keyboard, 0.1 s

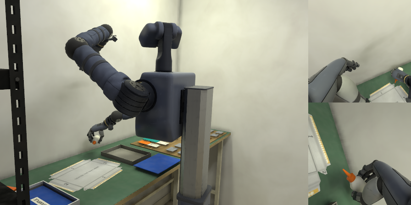R -363 486 1507, -20 94 26, -98 -19 -8, 32, tips 15 22 124, 21 68 125, 4 69 126, -12 68 121, -27 66 109. L -339 28 1362, 0 100 0, 89 0 -46, 96, tips 15 12 123, 21 -106 124, 4 -106 125, -13 -107 122, -28 -104 102. Base. Camera 583, 0 15 99, 100 -3 0

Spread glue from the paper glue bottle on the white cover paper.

R> d3 w6 k3 e2 x15
